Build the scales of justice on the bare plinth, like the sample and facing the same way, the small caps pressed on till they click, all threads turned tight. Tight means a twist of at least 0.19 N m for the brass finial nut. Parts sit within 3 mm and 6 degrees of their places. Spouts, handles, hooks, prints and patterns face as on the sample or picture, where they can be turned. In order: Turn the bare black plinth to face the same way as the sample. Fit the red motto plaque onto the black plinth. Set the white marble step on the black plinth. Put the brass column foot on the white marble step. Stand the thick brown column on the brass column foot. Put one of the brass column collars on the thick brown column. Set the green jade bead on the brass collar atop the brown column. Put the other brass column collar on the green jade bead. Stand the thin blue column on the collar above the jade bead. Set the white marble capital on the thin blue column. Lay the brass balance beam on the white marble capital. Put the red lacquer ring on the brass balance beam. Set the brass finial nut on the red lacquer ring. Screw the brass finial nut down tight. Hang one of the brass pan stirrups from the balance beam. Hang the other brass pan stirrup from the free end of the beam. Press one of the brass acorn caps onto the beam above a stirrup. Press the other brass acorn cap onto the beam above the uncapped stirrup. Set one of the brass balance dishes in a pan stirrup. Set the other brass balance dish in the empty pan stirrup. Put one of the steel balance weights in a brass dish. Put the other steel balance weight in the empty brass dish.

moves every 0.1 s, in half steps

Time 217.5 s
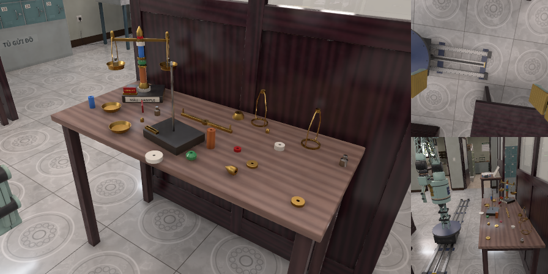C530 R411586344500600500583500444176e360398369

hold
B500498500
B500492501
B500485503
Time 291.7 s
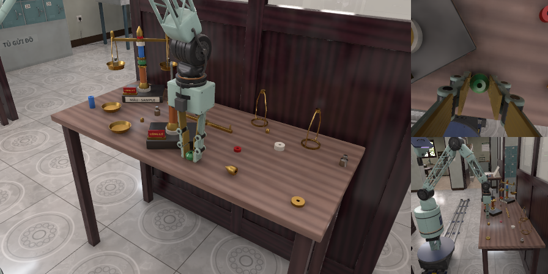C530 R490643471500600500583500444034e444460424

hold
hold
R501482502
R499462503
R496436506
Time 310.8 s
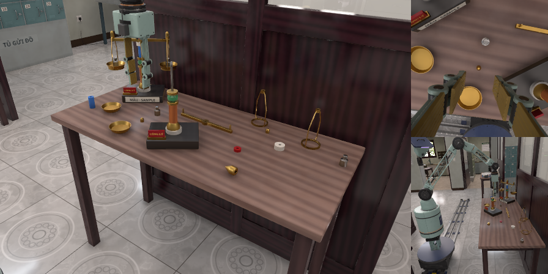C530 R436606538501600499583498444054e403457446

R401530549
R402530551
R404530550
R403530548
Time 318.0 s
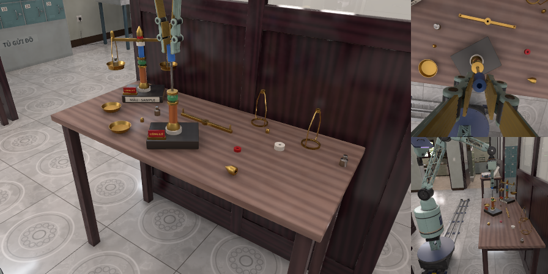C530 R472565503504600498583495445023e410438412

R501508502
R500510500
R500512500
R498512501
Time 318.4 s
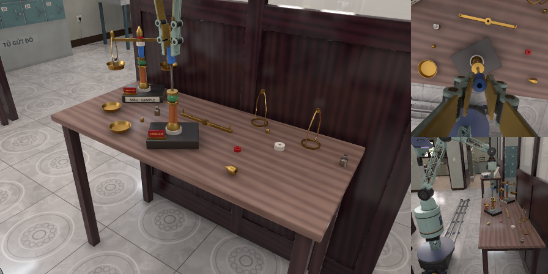C530 R472567503504600498583495445023e410438412

R498512501
R497510499
R501510497503502503500
R504510498505500507500
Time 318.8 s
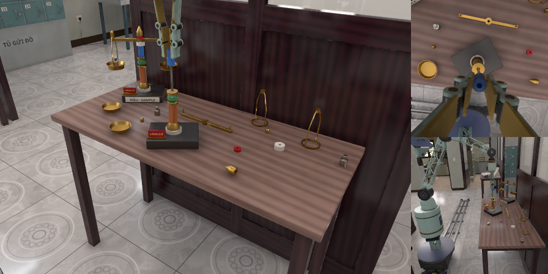C530 R472568503503600499583497444023e411438412

R506512498505500507500
hold
hold
R501500502500500500500
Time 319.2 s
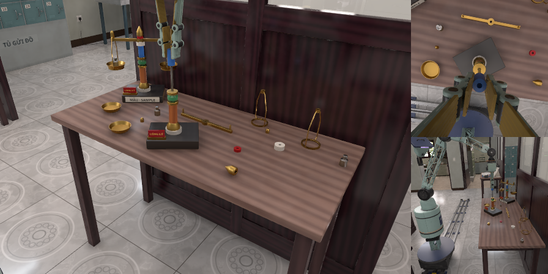C530 R473568502501600500583500444023e412438411

hold
R500500500
hold
hold
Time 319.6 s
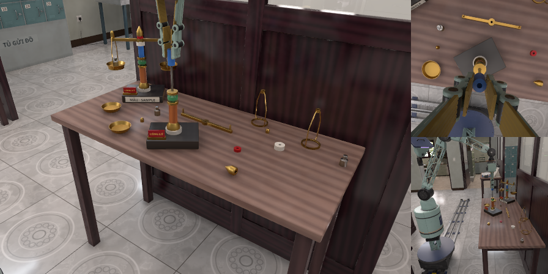C530 R473568502500600501583501444023e412438411

hold
hold
R498496501503500497500
R497494499502500495500
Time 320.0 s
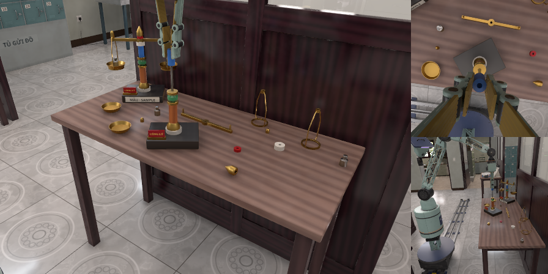C530 R473568502501600502583500444023e412438411

R497496499502500495500
R500504500502500499500
R502510499502500506500
R505510496504500509500
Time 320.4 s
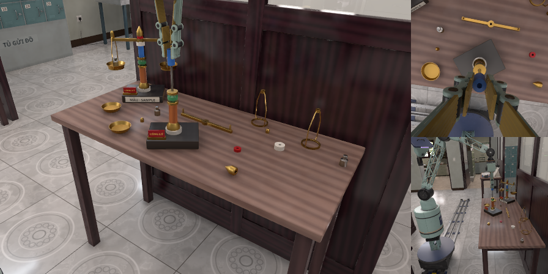C530 R473568502501600503583501444023e411437410

hold
R498500501498500496500
hold
hold
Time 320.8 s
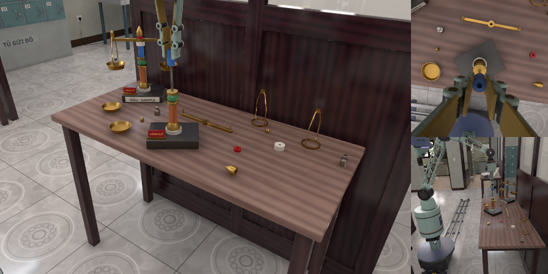C530 R473568502502600503583500444023e411437410

hold
hold
hold
hold
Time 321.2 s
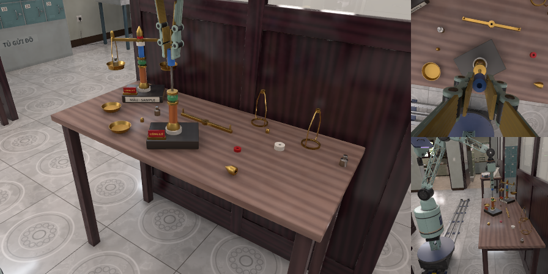C530 R473568502501600503583501444023e411437410

R500496500500500496500
R498494501
R498496501
R500504500
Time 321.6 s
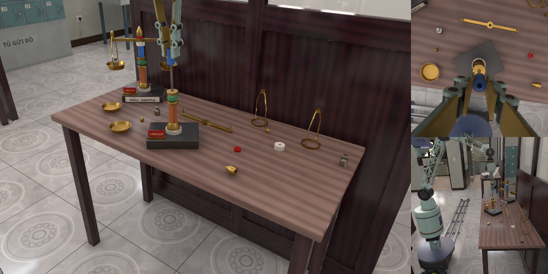C530 R472568502503600503583499444023e410436409

R504508498502500506500
R506508498505500507500
R504506498504500505500
R500502500
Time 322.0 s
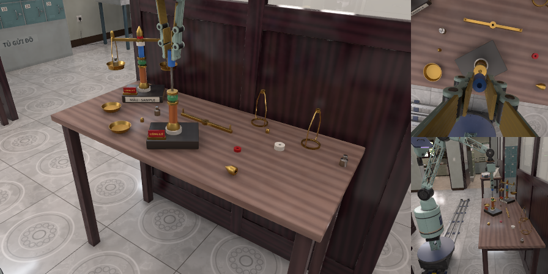C530 R473569502500600506583504445023e412437409

hold
hold
R500514500
R500532500
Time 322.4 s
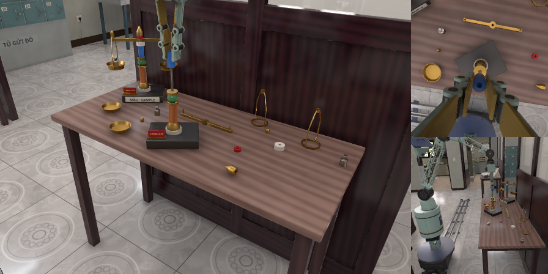C530 R473571502500600506583503444023e412437409

R500554500
R499566498
R500568500
R502562499
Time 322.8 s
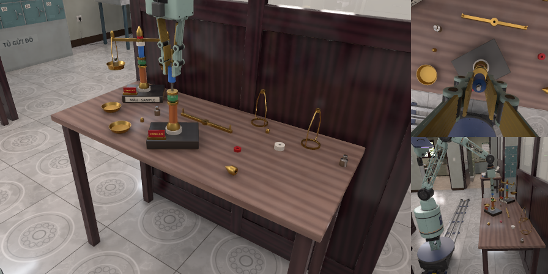C530 R473584502500600505583503444023e415440413

R502548499
R501532497
R499514498
hold
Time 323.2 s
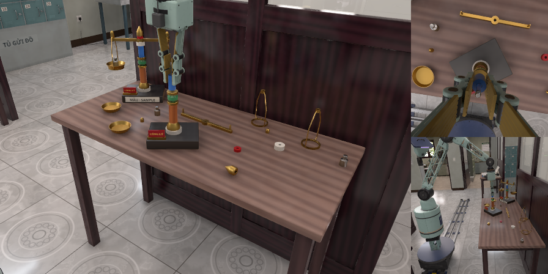C530 R473590502500600506583503444022e416441415

hold
hold
R502500499500500500517
hold
hold
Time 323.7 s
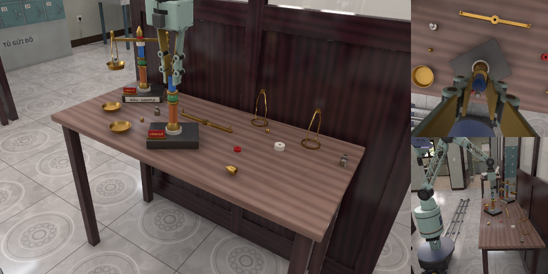C530 R473590502500600506583503444030e416442416

hold
hold
hold
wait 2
R508494514500500500516
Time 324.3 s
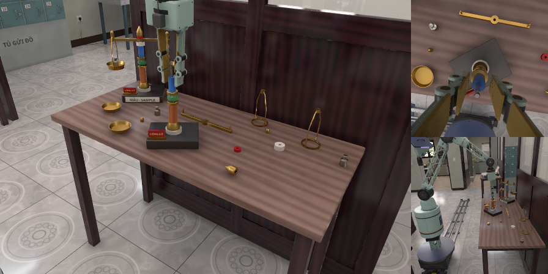C530 R473590502500600506583503444040e416442416

R519488529
R536484548
R550484555497500499500
R571502539
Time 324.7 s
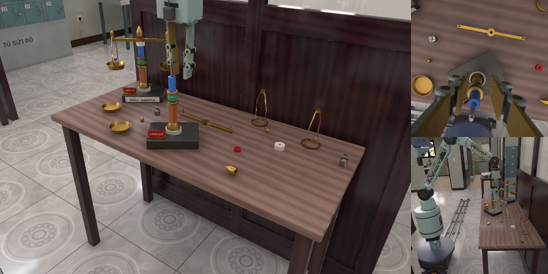C530 R481586512500600504583502445040e420446421

R587528511
R598546484
R596550476502500499500
R595552472
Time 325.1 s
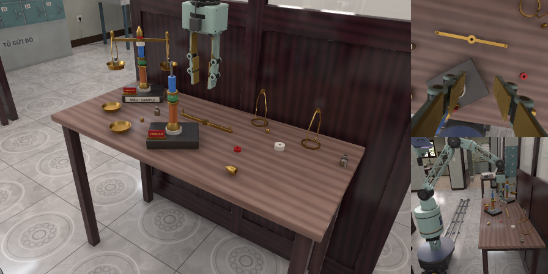C530 R501595509499600504583503444056e433455426

R595552472499500498500
R592552471
R593552473
R594554471
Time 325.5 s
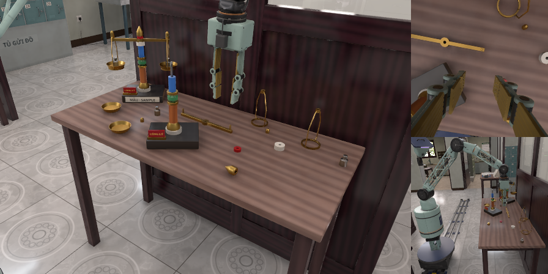C530 R520606504499600503583503445056e447464427

R595552472499500498500
R595552472
R593552473
R593554473
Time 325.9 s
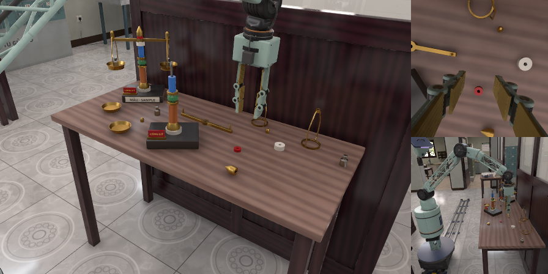C530 R540617498498600502583503445056e461475428

R593554473
R595552472498500496500
R592552471
R581552476
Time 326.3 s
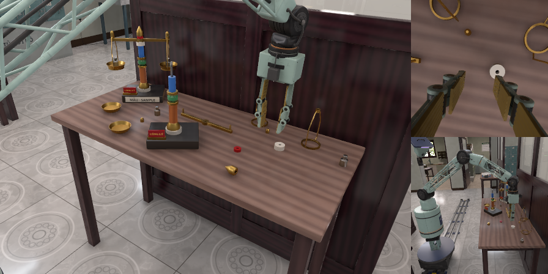C530 R559627492497600501583503445056e475489427

R568550480
R543544488501502497500
R519536494
R504520500
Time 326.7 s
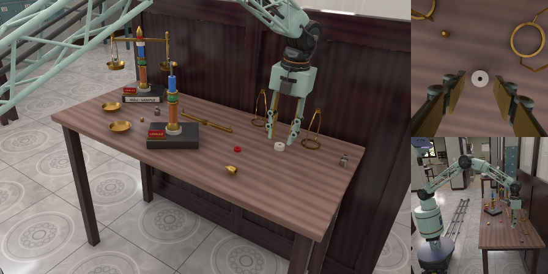C530 R567636490497600502583503444056e483499427

hold
hold
hold
R500514500
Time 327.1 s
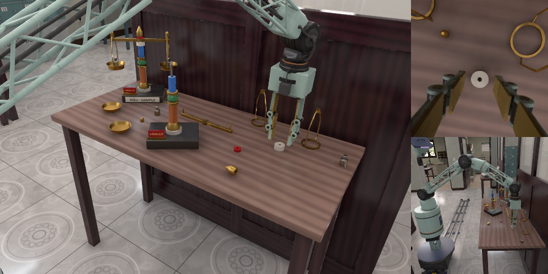C530 R567636490498600502583502444056e482499427

R500526500
R500534500
R499526498
R499516498
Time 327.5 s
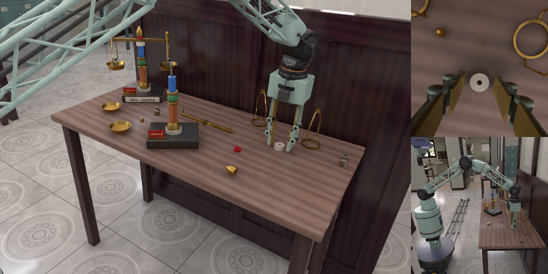C530 R566642490498600502583502444056e483501428

R500506500
hold
hold
R500500500500500500477
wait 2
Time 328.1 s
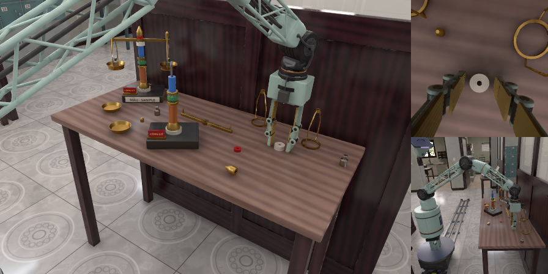C530 R567642490498600502583502444056e484501428

hold
hold
R500500500500500500496
hold
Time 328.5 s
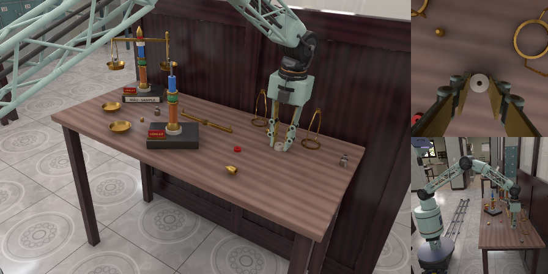C530 R567642490498600502583502444035e484501428

hold
R498480501
R492460501
R471434504
R450426506
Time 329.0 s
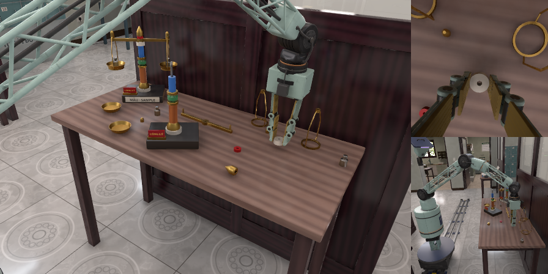C530 R564635490499600502583502444035e480496427

R430418508497500499500
R418420511
R411422512
R411422510
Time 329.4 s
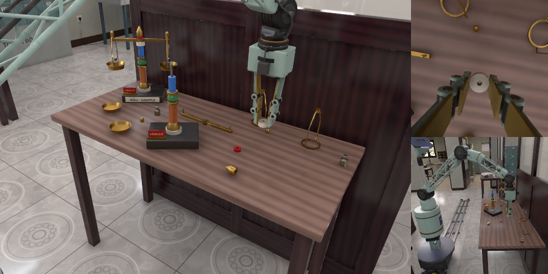C530 R548619493501600502583500444035e466478425

R411422510497498503500
R411424512
R411422512497500503500
R411422512
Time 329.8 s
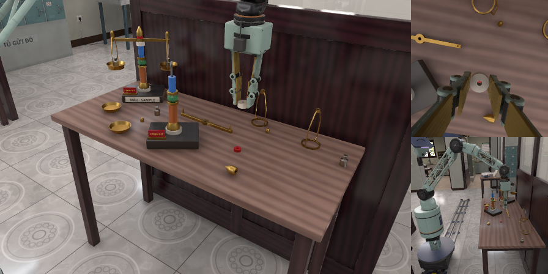C530 R530603495501600501583500445035e451464423

R411422512497500503500
R410422513
R410422513
R411424510499500503500
